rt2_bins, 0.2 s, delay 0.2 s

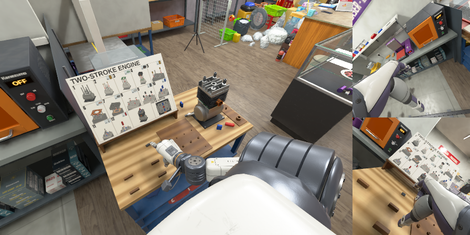R 413 -249 74, 49 -2 -87, 87 -2 49, 68, tips 17 -9 124, 15 105 124, 6 44 78, -11 41 69, -22 39 61. L 394 467 515, 0 0 -100, -100 0 0, 96, tips 15 12 123, 21 -106 124, 4 -106 125, -13 -107 122, -28 -104 102. Base. Head -44 47. Camera 107 -55 686, 49 -48 -73, -70 -72 0

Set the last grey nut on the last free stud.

0 135 126 127 129 137 128 128 128 142 127 128 114 128 128 128 128 128 128 127 128 128 128 128 128 128 128 128 128 0 128 128 128 128 128 128 128 128 128 128 128 128 128 128 128 128 128 128 128 128
